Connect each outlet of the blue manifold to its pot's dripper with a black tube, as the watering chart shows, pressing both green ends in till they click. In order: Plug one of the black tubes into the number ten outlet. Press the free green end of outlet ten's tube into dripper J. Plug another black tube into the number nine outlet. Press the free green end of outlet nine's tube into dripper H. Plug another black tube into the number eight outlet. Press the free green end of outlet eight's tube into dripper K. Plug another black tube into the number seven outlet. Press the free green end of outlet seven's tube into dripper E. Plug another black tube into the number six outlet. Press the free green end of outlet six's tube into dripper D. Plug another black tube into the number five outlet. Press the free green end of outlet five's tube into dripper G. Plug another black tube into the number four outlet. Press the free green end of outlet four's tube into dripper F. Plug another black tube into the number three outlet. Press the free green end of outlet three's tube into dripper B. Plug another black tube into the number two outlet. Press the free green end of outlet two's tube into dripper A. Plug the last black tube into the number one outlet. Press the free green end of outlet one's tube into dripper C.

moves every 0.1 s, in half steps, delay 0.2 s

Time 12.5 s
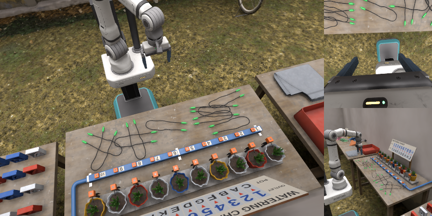C559 R484659407500600499405500468110e416585471

hold
B500500503
B500500511
B500500524
R501500502 B500500540
B500500554
B501500568
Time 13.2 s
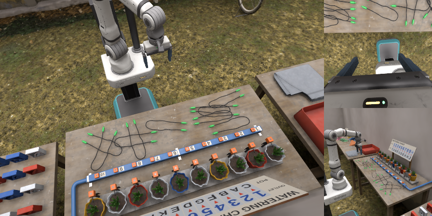C559 R486659410500600499407500464110e417585471

R501500502 B501501581
B501501592
R501500502 B502501602
B502502608
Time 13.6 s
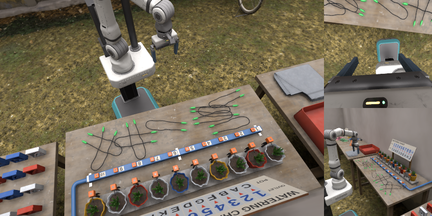C559 R497659423500600499413500450110e418585473

B502502612
R502500499500498500500 B501501614
R496498502 B501503612
B501505608
